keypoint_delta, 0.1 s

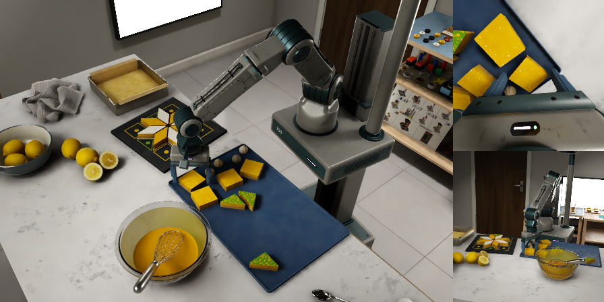R -102 973 950, 0 100 0, -100 0 2, 93. Base. Camera 1004, 0 67 74, 100 -1 0

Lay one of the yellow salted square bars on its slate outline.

R500503501500500500500500500 B500500500
